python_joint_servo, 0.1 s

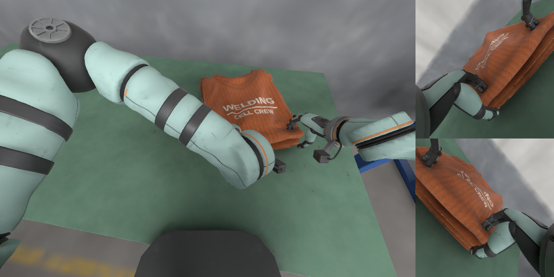R joints 120 98 -127 143 46 -52 99, 438 -258 83, 10 2 -99, 97 21 11, 48, tips 12 10 105, 18 70 105, 3 71 106. L joints 112 22 -90 120 94 -117 166, 405 -65 83, 10 0 -99, -99 -3 -10, 48, tips 12 -10 104, 18 -70 105, 3 -70 105. Torso joints 171. Base. Head 0 45. Camera 186 -2 471, 53 0 -85, 0 -100 0
right.servo_j([2.102, 1.702, -2.211, 2.503, 0.811, -0.908, 1.727])
right.gripper.move(0.048)
right.move_thumb(0.012, 0.010, 0.105)
right.move_index(0.018, 0.070, 0.105)
right.move_middle(0.003, 0.071, 0.106)
left.servo_j([1.962, 0.386, -1.575, 2.088, 1.649, -2.048, 2.889])
left.gripper.move(0.048)
left.move_thumb(0.012, -0.010, 0.104)
left.move_index(0.018, -0.070, 0.105)
left.move_middle(0.003, -0.070, 0.105)
torso.move(0.171)
base.move(0.000, 0.000, 0.000)
head.move(0.001, 0.786)

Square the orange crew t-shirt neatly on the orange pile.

right.servo_j([2.149, 1.731, -2.203, 2.509, 0.897, -0.915, 1.663])
right.gripper.move(0.047)
right.move_index(0.018, 0.069, 0.106)
right.move_middle(0.003, 0.069, 0.106)
left.servo_j([1.992, 0.402, -1.556, 2.098, 1.685, -2.047, 2.882])
left.gripper.move(0.047)
left.move_index(0.018, -0.069, 0.105)
head.move(0.001, 0.784)
